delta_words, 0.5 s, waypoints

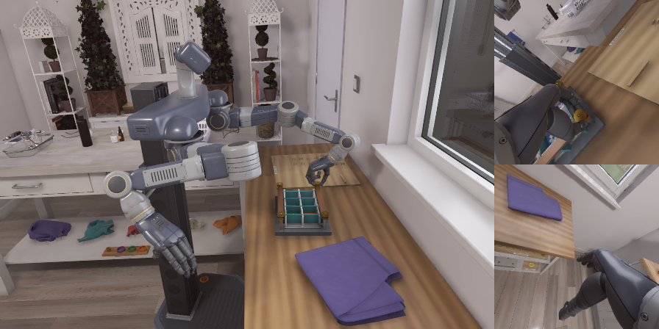R -217 553 685, 0 100 0, 90 0 -43, 96, tips 15 -12 123, 21 106 124, 4 106 125, -13 107 122, -28 104 102. L 269 661 1295, -4 100 1, 94 4 -35, 18, tips 15 -30 124, 24 -64 125, 6 -62 124, -9 -40 59, -21 -40 53. Base. Camera 755, -2 40 92, 100 5 0

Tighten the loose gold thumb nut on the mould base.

R away 1 L right 1 up 1 away 2 cw 10 close 14t501486496i498508498m499505498r499498497l500498498 B500500500
